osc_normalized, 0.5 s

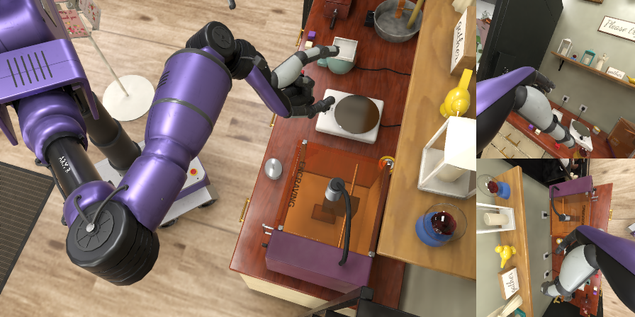R 704 -606 1557, 98 -6 -21, -22 -42 -88, 77, tips 27 11 218, 27 152 219, 11 76 130, -17 70 115, -37 69 105. L 812 51 1247, 15 -92 -36, -95 -3 -32, 168, tips 26 18 216, 37 -182 218, 7 -183 219, -22 -184 213, -49 -181 180. Camera 294 -1059 2464, 11 37 -92, 89 -46 -8

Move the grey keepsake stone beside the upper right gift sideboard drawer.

[-0.051, 0.065, -0.457, 0.539, 0.007, -0.216, 0.08, 0.000, 0.000, 0.000, 0.000, 0.000, 0.000, 0.000, 0.000, 0.000, 0.000, 0.000, 0.000, 0.000, 0.000, 0.000, 0.000, 0.000, 0.000, 0.000, 0.000, 0.000, -1.00, 0.000, 0.000, 0.000, 0.000, 0.000, 0.000, 0.000, 0.000, 0.000, 0.000, 0.000, 0.000, 0.000, 0.000, 0.000]
